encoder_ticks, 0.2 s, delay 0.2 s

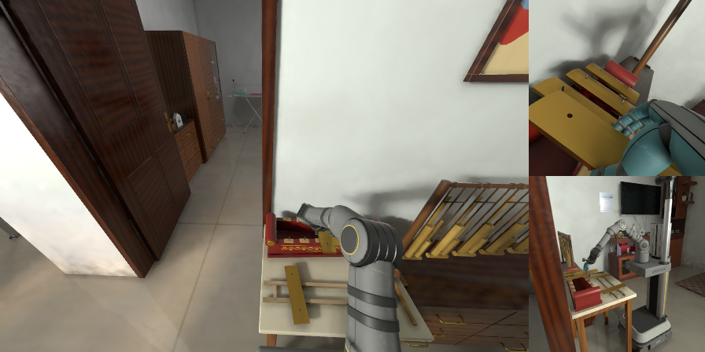R joints 14 43 22 91 111 -59 -39, 570 -86 161, 26 -2 -97, -1 -100 2, 49, tips 12 9 105, 17 70 105, 3 70 105. Torso joints 544. Base. Camera 30 162 817, 84 4 -55, 4 -100 0
2205,2539,2300,3087,3308,1375,1608,49,12,9,105,17,70,105,3,70,105,544,0,0,2048

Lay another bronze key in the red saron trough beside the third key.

2164,2682,2300,2851,3310,1333,1527,34,16,46,95,17,45,100,3,56,102,544,0,0,2048
